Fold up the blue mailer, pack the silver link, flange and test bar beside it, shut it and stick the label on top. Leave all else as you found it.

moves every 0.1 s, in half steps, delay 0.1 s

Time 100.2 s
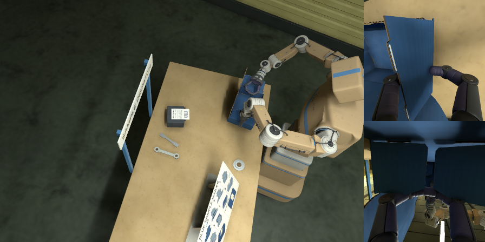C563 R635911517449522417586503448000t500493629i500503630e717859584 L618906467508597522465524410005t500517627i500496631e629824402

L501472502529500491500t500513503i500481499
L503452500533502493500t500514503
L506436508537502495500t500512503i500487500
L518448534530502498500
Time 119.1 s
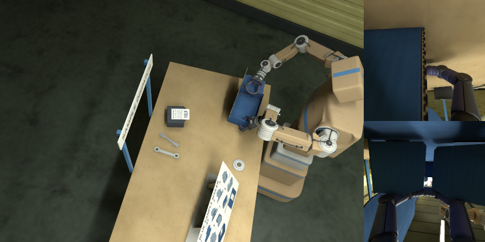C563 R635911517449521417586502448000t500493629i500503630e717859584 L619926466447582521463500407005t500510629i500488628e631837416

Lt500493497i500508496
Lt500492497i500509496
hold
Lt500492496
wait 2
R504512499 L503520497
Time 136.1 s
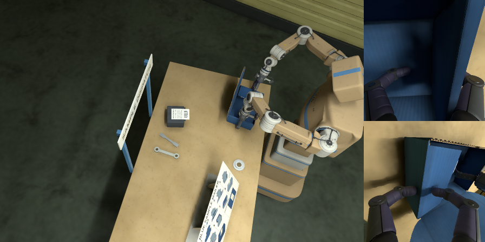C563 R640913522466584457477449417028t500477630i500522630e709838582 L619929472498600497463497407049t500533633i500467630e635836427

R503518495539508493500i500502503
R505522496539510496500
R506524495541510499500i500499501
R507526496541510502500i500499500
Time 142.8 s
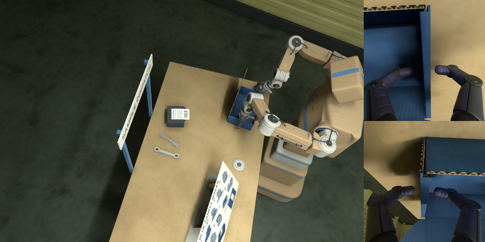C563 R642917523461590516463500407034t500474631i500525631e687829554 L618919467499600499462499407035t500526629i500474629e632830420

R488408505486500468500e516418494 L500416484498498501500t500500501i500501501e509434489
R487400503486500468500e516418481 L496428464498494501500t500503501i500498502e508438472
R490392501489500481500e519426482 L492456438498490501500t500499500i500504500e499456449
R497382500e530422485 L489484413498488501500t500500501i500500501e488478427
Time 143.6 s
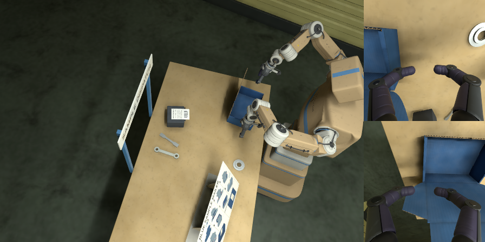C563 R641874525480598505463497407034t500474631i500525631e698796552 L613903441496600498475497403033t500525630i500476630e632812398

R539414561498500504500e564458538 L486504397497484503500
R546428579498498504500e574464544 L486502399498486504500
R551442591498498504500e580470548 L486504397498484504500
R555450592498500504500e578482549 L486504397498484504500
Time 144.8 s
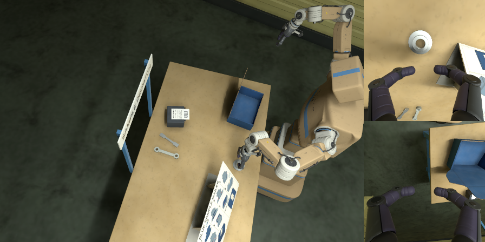C563 R666841570472596501465491407034t500474631i500525631e739783573 L606905397491599495498495400033t500525630i500476630e640816359

hold
B500502496
B501505487
B501510475
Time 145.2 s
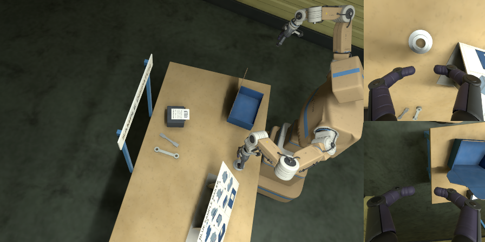C563 R666841570473596502464492407034t500474631i500525631e739783572 L605905397491599495497495400033t500525630i500476630e640816359

B502516462
B503521450
B503523442
B504527434
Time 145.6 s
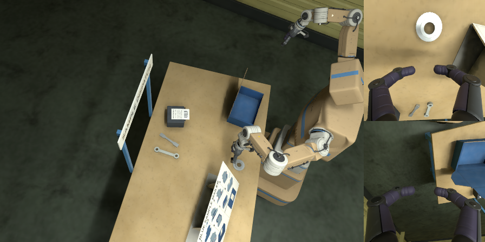C563 R675841571473596505455492411034t500474631i500525631e748783565 L597905405490599496487495401033t500525630i500476630e627816364

B505530426
B505531423
B505533419
B506533419
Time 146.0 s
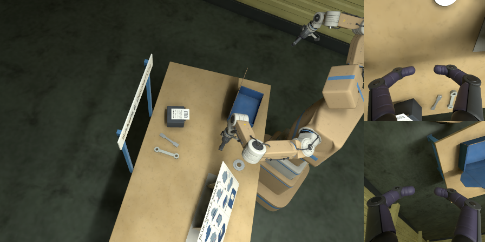C563 R695841570475596511436492424034t500474631i500525631e763783550 L581905427490599498464495407033t500525630i500476630e603816377

B506532420
B505530424
B504528430
B503525439
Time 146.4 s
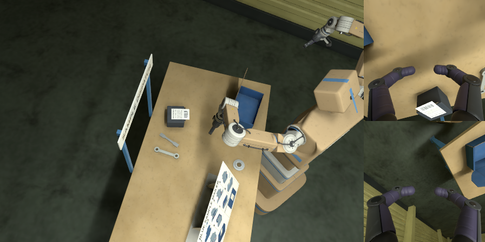C563 R714841564478596516420492440034t500474631i500525631e776783529 L571906451490599501444495417033t500525630i500476630e581816398

B503522447
B503517459
B502512471
B501507483
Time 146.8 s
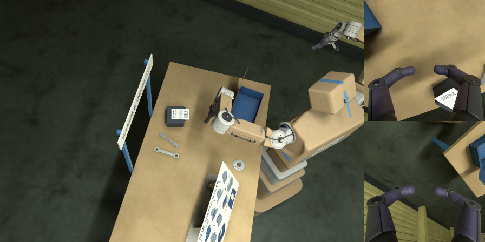C563 R725841558481596519412492452034t500474631i500525631e782783514 L567906466490599502433495426033t500525630i500476630e569816414

hold
hold
hold
hold
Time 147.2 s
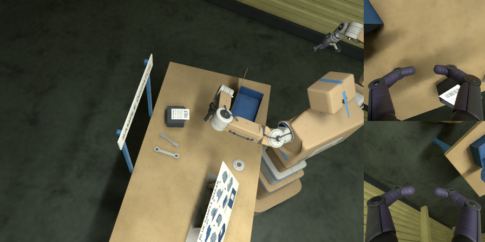C563 R727841558481596519412492454034t500474631i500525631e783783511 L567905469490599502432495427033t500525630i500476630e567816418

L464500473503492500500
L425502446504484502500
L409504430505482503500
L412504428503484503500
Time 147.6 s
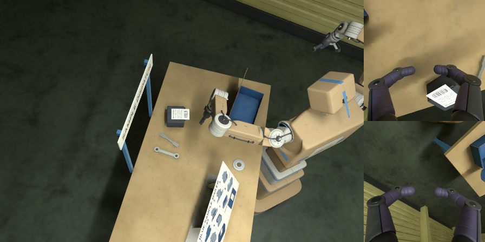C563 R726841558481596519412492454034t500474631i500525631e783783511 L557906462489599504437496422033t500525630i500476630e565818411

L412504428503484503500
L412504428502484506500e499522446
L415504428504482507500e501522455
L414504426502482506500e502524462
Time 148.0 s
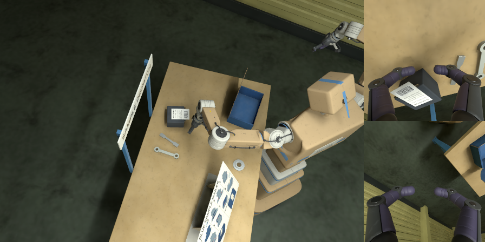C563 R726841558481596519412492454034t500474631i500525631e783783511 L538908447487599505447497416033t500525630i500476630e564824397

L414504426504482505500
L414504429504484505500
L412504430502484506500
L412502428502482506500
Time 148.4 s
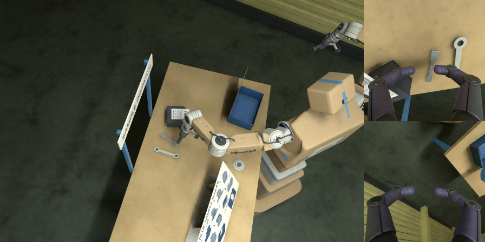C563 R726841558481596519412492454034t500474631i500525631e783783511 L519909432485599506457499410033t500525630i500476630e565829389

L414502429504482507500
L419502432504484507500
L449500459
L479496484500496503500
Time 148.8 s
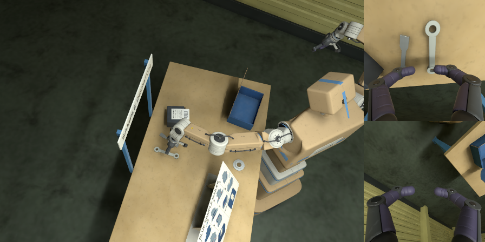C563 R726841558481596519412492454034t500474631i500525631e783783511 L502911418481598507468501405033t500525630i500476630e564830392

hold
hold
L496532493e496524511
L490566485e497546524
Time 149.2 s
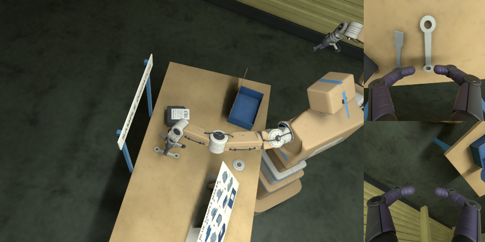C563 R726841558481596519412492454034t500474631i500525631e783783511 L501911417481598507469500405033t500525630i500476630e564830394

L490578485
L497566490
L502548496
L503528497
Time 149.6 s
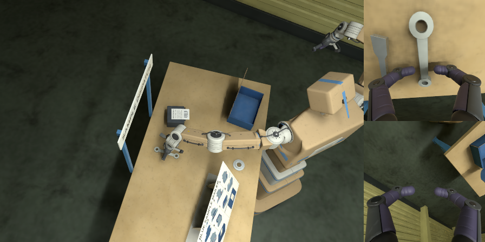C563 R726841558481596519412492454034t500474631i500525631e783783511 L498927415481598506469500405033t500525630i500476630e563839398

hold
L503500500
L503498500
hold
Lt500495500i500505500
hold
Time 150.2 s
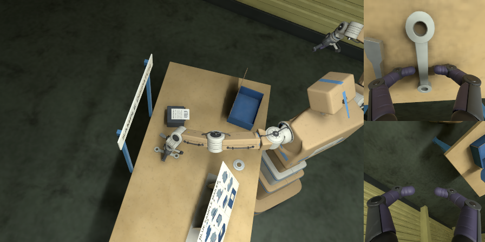C563 R726841558481596519412492454034t500474631i500525631e783783511 L498930415481598507469500405033t500525630i500475630e563841399

hold
Lt500498500i500505500
Lt500498500i500505500
Lt500498500
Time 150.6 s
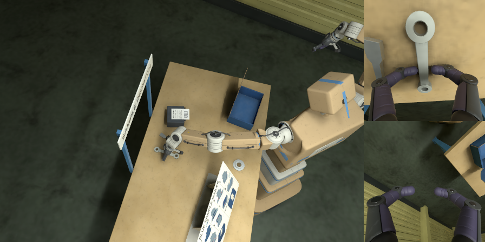C563 R726841558481596519412492454034t500474631i500525631e783783511 L498930415481598507469500405023t500520630i500481630e563841399

Lt500497500i500505500
Lt500497500i500505500
Lt500496500
Lt500498499i500504498
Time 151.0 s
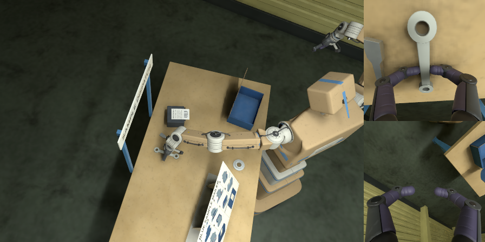C563 R726841558481596519412492454034t500474631i500525631e783783511 L498930415481598507469500405015t500517630i500486631e563841399

Lt500492495i500514492
Lt500486491i500523484
L503494500t500485490i500524483
L503486500t500483490i500525482
L503472500t500487493i500521487
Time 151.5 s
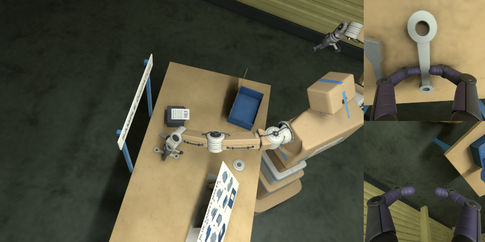C563 R726841558481596519412492454034t500474631i500525631e783783511 L498930415481598507469500405013t500516629i500487630e563841399

L505440503t500490495i500516491
L515414511t500493496i500513493
L535418538503500500500t500491495i500516491
L555436568t500489494i500518489
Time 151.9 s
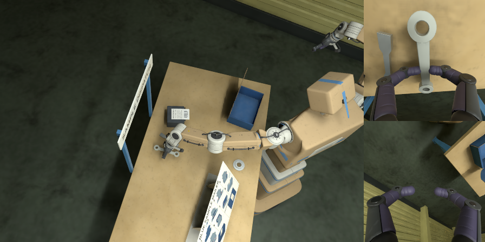C563 R726841558481596519412492454034t500474631i500525631e783783511 L498922415480598507469500405013t500516629i500487630e563836396

L568446584503500500500t500488493i500520487
L572450585503500500500t500486492i500523485
L575452583503500500500t500485490i500525482
L577452579503500500500t500484490i500526482
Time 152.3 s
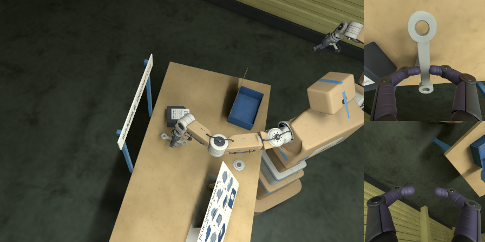C563 R726841558481596519412492454034t500474631i500525631e783783511 L511908431479597509469502405012t500516629i500487630e564832390

L580450576504500499500e500474521
L583448574504500499500e501460526
L585444569e503446534
L584444562502500499500e505442537
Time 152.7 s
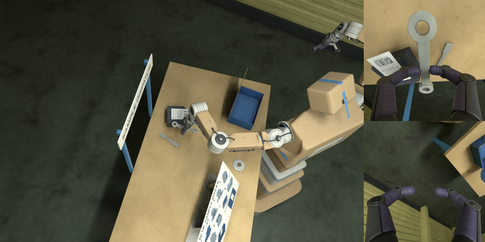C563 R726841558481596519412492454034t500474631i500525631e783783511 L525900445478597511469503405012t500516630i500487630e564827393

L586438558e510436539
L586434553502504499500e515434542
L585430548497522500500e521430540
L587426544492542499500e526428543
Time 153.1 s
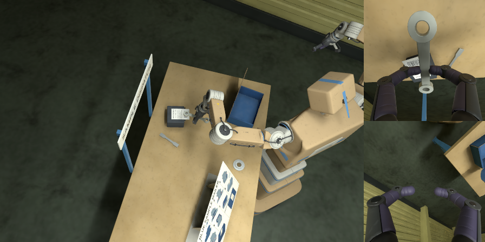C563 R726841558481596519412492454034t500474631i500525631e783783511 L543887460478597512468505405012t500516630i500487631e566815400

L585424538486558499500e533426542
L586420537484568500500e543418542
L585420533487566500500e552416537
L584420528487560500500e558422532
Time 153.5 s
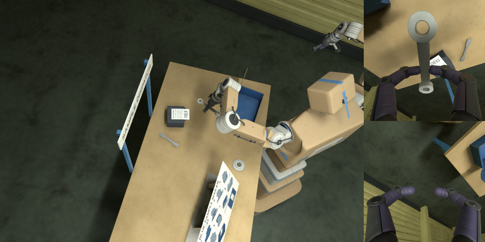C563 R726841558481596519412492454034t500474631i500525631e783783511 L561871469481597512435497424012t500516630i500487631e573799408

L584420525487562500500e560434533
L589420527486568499500e558442535
L593426529487566498500e555452540
L597434531487562498500e556460544
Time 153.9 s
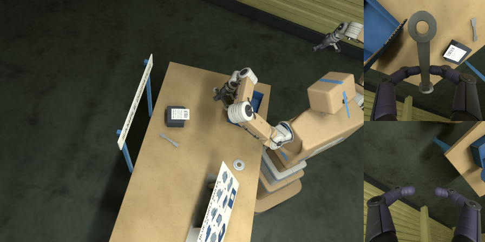C563 R726841558481596519412492454034t500474631i500525631e783783511 L578855474484598510409490460012t500516630i500487631e585785413

L602448531487564498500e559466547
L608464534487570498500e561470548
L608488537489570496500e554480551
L606510541489568496500
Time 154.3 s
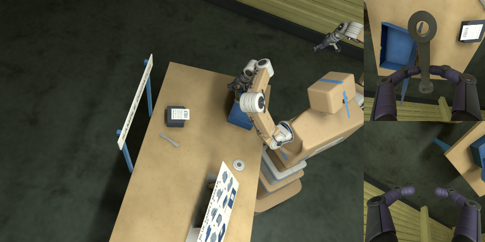C563 R727842558481596519412492454034t500474631i500525631e783783511 L598845481489599508401489506012t500516630i500487631e597777422

L600534544490566495500
L593552542492564496500
L585566541493566495500
L579574541494568492500
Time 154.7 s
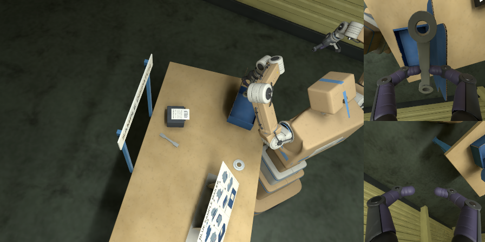C563 R727842558481596519412492454034t500474631i500525631e783783511 L619851490493600504415492552012t500516630i500487631e605777434

L573580540494566492500
L564582538495558494500
L540588529498542494500e515542558
L513592518499524496500
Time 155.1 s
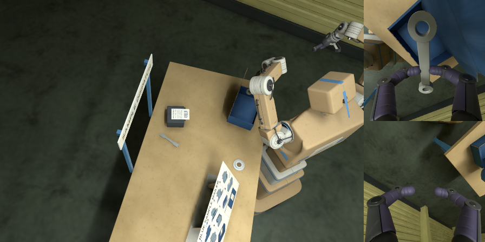C563 R727842558481596519412492454034t500474631i500525631e783783511 L633865498497600501443498582012t500516630i500487631e611784449

L491592508500510497500
L481592506
L478592505
L483584504i500526480
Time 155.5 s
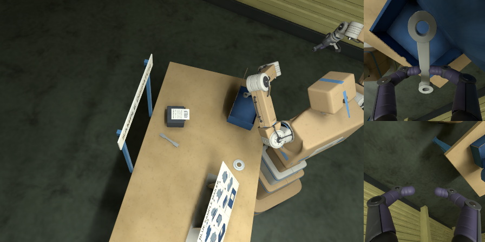C563 R727842558481596519412492454034t500474631i500525631e783783511 L634887502500600499456501590012t500516630i500487631e609794457

L488552502
L496516498
hold
hold
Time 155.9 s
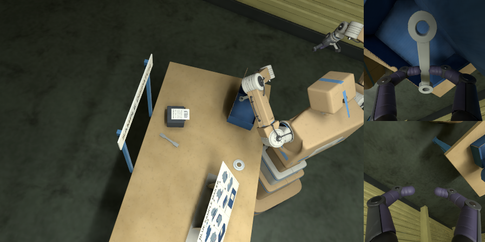C563 R727842558481596519412492454034t500474631i500525631e783783511 L632899504500600499456500590012t500516630i500487631e607801461

hold
hold
L497498497
hold
L497498497
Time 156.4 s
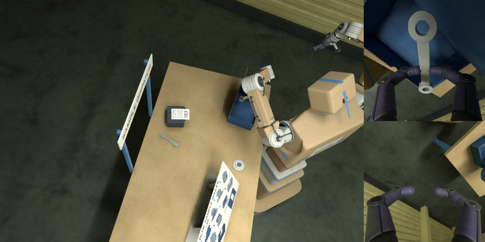C563 R727842558481596519412492454034t500474631i500525631e783783511 L632899503500600500456500590012t500516630i500487631e606801461

hold
hold
hold
L499524490
L497552484
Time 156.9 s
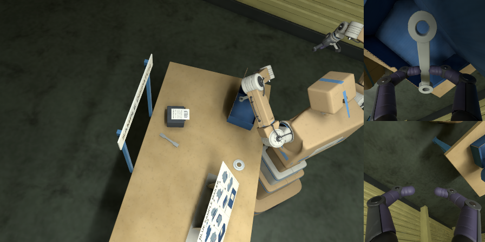C563 R727842558481596519412492454034t500474631i500525631e783783511 L631899503500600500456500590012t500516630i500487631e606801461

L497572487
L499576493
L499576496e497564524
L500566497
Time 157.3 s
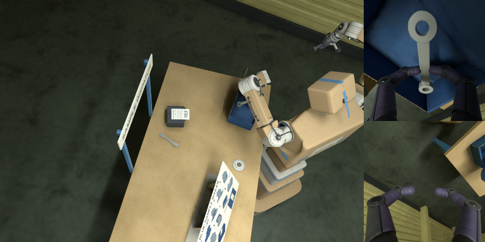C563 R727842558481596519412492454034t500474631i500525631e783783511 L631915502500600499456501590012t500516630i500487631e605810465

L500548497
L499528498
L499520496
L500518497e491524502
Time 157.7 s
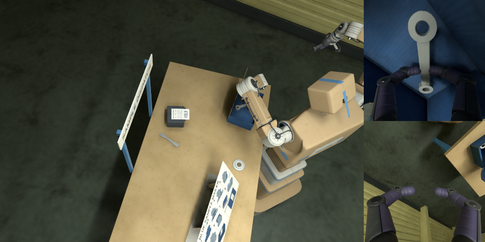C563 R727842558481596519412492454034t500474631i500525631e783783511 L631925502500600500456500590012t500516630i500487631e605819468

L500516497e491528502
L499516498e494524502
L499508498
L500502497
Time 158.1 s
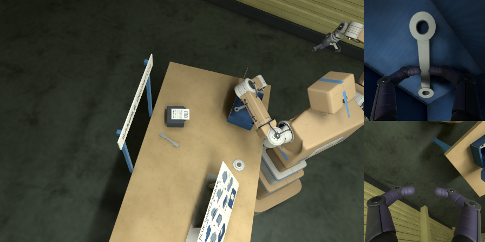C563 R727842558481596519412492454034t500474631i500525631e783783511 L631928502500600500456500590011t500515629i500487630e603824468

hold
hold
Lt500492496i500514492
Lt500499500i500501500
Lt500502500i500499500
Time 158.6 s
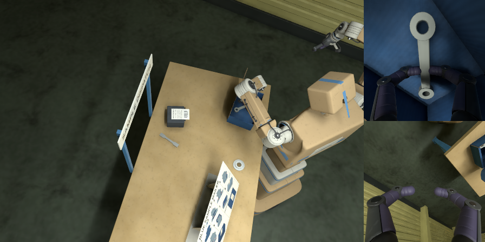C563 R727842558481596519412492454034t500474631i500525631e783783511 L631929502500600500456500590012t500516629i500487630e603825468

Lt500504500i500497500
Lt500508500i500491499
Lt500509501i500490500
Lt500504500i500493500
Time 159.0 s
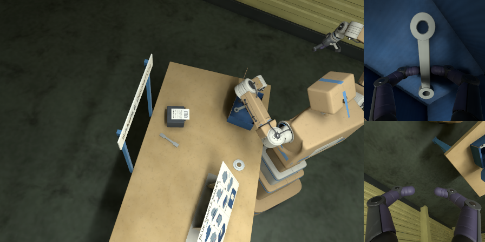C563 R727842558481596519412492454034t500474631i500525631e783783511 L631929502500600500456500590024t500522630i500481630e603825468

Lt500499500
hold
Lt500499500
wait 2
L499496496
hold
L499486498
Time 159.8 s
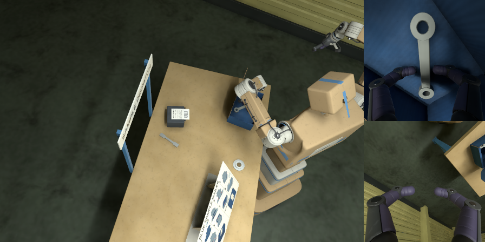C563 R727842558481596519412492454034t500474631i500525631e783783511 L631929502500600500456500590031t500524630i500477630e603825468

L499472498
L500446497
L500418497
L502400496
